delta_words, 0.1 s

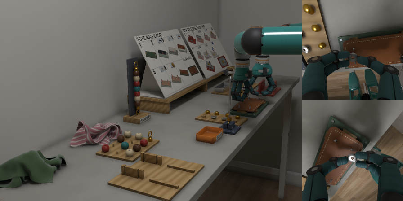R 480 433 1592, 0 100 -1, 100 0 7, 15, tips 0 -18 130, 12 14 131, -12 14 131. L 369 427 1495, 0 100 0, 66 0 75, 15, tips 0 18 130, 12 -14 131, -12 -14 131. Base. Camera 484, -1 27 96, 100 3 0

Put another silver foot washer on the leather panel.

R left 2 down 10 away 8 tipaway 0 close 15t500505498i500497498m500497498 L left 4 down 13 away 5 tipaway 0 close 15t500496498i500503498m500503498 B500500500
